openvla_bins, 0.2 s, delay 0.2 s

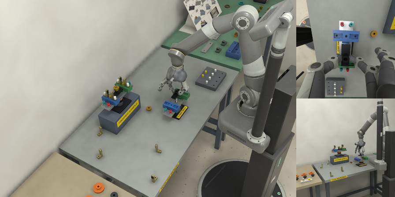R 165 -44 1943, 4 71 70, -85 -35 40, 18, tips 0 -22 175, 30 95 176, 0 19 178, -30 108 170. Base. Camera 1494, -6 -72 -69

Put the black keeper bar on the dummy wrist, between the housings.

128 130 131 128 128 128 5 128 128 128 128 128 128 128 128 128 128 128 128 128 128 128
